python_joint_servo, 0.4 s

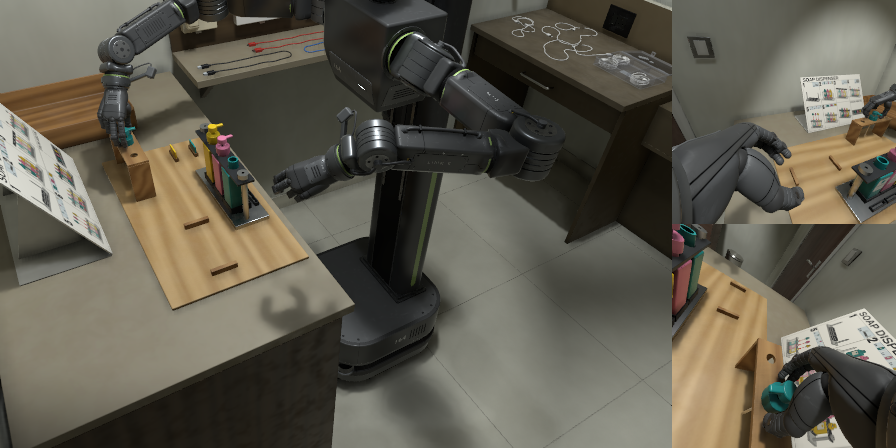R joints 91 37 -105 61 125 -50 -48, 647 -196 937, 0 0 -100, 51 86 0, 43, tips 12 12 104, 20 69 106, 5 66 105, -8 33 55, -18 33 50. L joints 122 97 -118 122 105 -45 34, 440 296 1060, 0 -65 -76, -100 -1 0, 36, tips 12 -15 104, 20 -63 106, 5 -63 106, -9 -34 56, -18 -33 50. Torso joints 718. Base. Camera 818 1045 1698, -41 -63 -66, -86 51 4
right.servo_j([1.585, 0.646, -1.834, 1.071, 2.181, -0.865, -0.846])
right.gripper.move(0.043)
right.move_thumb(0.012, 0.012, 0.104)
right.move_index(0.020, 0.069, 0.106)
right.move_middle(0.005, 0.066, 0.105)
right.move_ring(-0.008, 0.033, 0.055)
right.move_little(-0.018, 0.033, 0.050)
left.servo_j([2.132, 1.699, -2.058, 2.130, 1.840, -0.784, 0.597])
left.gripper.move(0.036)
left.move_thumb(0.012, -0.015, 0.104)
left.move_index(0.020, -0.063, 0.106)
left.move_middle(0.005, -0.063, 0.106)
left.move_ring(-0.009, -0.034, 0.056)
left.move_little(-0.018, -0.033, 0.050)
torso.move(0.718)
base.move(0.000, 0.000, 0.000)

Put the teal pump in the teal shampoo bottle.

right.servo_j([1.581, 0.646, -1.832, 1.070, 2.179, -0.862, -0.848])
right.gripper.move(0.030)
right.move_thumb(0.012, 0.018, 0.104)
right.move_index(0.020, 0.060, 0.106)
right.move_middle(0.005, 0.058, 0.105)
left.move_thumb(0.013, -0.014, 0.105)
left.move_middle(0.005, -0.064, 0.105)
